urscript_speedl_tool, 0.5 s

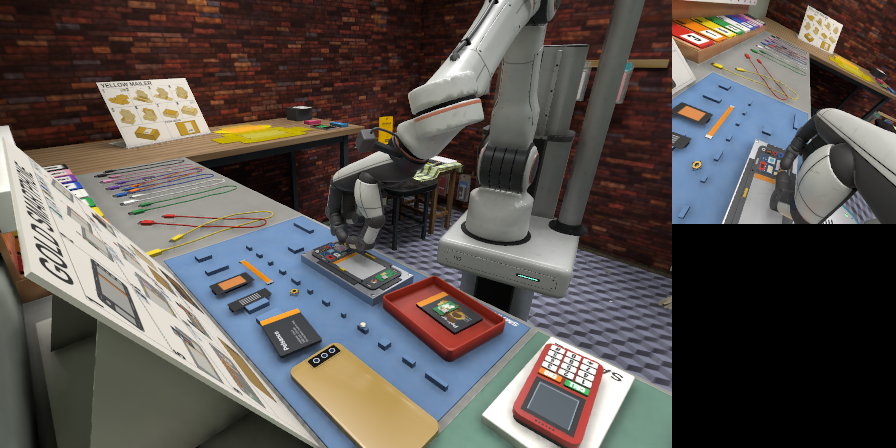R 18 309 588, -15 98 -9, -53 0 85, 0, tips 25 52 155, 26 79 157, 9 64 89, -14 60 79, -31 59 72. Base. Camera 344, 0 41 91, 100 1 0

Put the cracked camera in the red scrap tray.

speedl(in_tool([0.015, -0.211, 0.003, -0.02, 0.00, 0.12]), a=5)
rq_move(255)
set_thumb([0.000, 0.000, 0.000])
set_index([0.000, 0.000, 0.000])
set_middle([0.000, 0.000, 0.000])
set_ring([0.000, 0.000, 0.000])
set_little([0.000, 0.000, 0.000])
set_base([0.000, 0.000, 0.000])
